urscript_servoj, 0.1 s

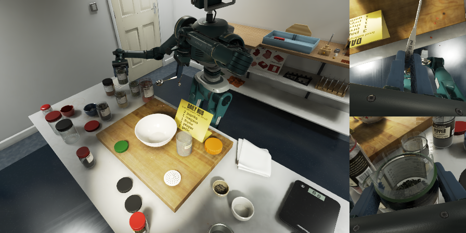R joints 32 36 -2 67 102 -89 103, 546 -296 153, 28 90 -34, 96 -29 0, 71. L joints 115 54 -88 133 105 -91 71, 335 167 305, 20 -4 -98, -17 -99 1, 10. Torso joints 485. Base. Camera 764 953 809, -33 -67 -67, -88 48 -4
servoj([0.5584, 0.6326, -0.0435, 1.1642, 1.7759, -1.5537, 1.7894]) # right
rq_move(90) # right
servoj([2.0127, 0.9381, -1.5365, 2.3243, 1.8402, -1.5957, 1.2306]) # left
rq_move(231) # left
set_torso([0.485])
set_base([0.000, 0.000, 0.0000])

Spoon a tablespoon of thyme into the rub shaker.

servoj([0.6387, 0.6187, -0.0679, 1.2533, 1.7577, -1.5384, 1.9118]) # right
rq_move(112) # right
servoj([2.0131, 0.9390, -1.5359, 2.3253, 1.8401, -1.5954, 1.2306]) # left
rq_move(255) # left
